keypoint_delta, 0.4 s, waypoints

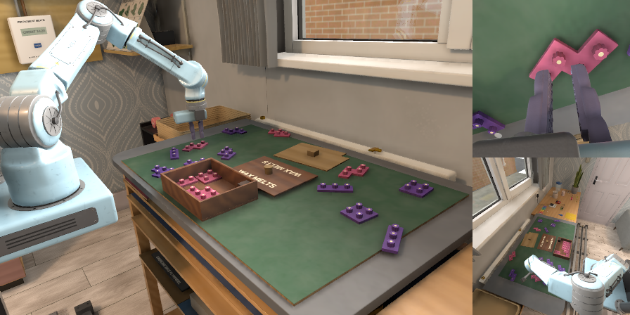R -153 377 1197, 0 100 -1, -94 0 -33, 17. Base. Camera 431, -3 37 93, 100 8 0

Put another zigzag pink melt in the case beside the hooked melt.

R499526501501501503501501503 B500500500
